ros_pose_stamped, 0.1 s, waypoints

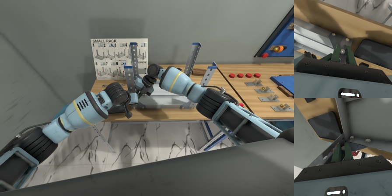R 577 -12 80, -13 62 -77, -14 -78 -61, 12. L 544 -2 74, 39 -28 -88, 17 96 -23, 18. Base. Head -10 49. Camera 140 -13 577, 65 -11 -75, -17 -99 0
right_pose: {position: {x: 0.5773, y: -0.0120, z: 0.0804}, orientation: {x: -0.940, y: 0.043, z: 0.085, w: 0.327}}
right_gripper: {position: 0.0118}
left_pose: {position: {x: 0.5439, y: -0.0022, z: 0.0738}, orientation: {x: 0.058, y: 0.967, z: -0.134, w: 0.211}}
left_gripper: {position: 0.0182}
base: {forward: 0.0000, left: 0.0000, turn_left: 0.000}
head: {pan: -0.172, tilt: 0.850}

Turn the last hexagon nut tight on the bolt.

right_pose: {position: {x: 0.5777, y: -0.0117, z: 0.0808}, orientation: {x: -0.939, y: 0.046, z: 0.087, w: 0.329}}
right_gripper: {position: 0.0000}
left_pose: {position: {x: 0.5446, y: 0.0006, z: 0.0750}, orientation: {x: 0.001, y: 0.913, z: -0.365, w: 0.181}}
left_gripper: {position: 0.0181}
base: {forward: 0.0006, left: 0.0000, turn_left: 0.000}
head: {pan: -0.175, tilt: 0.850}
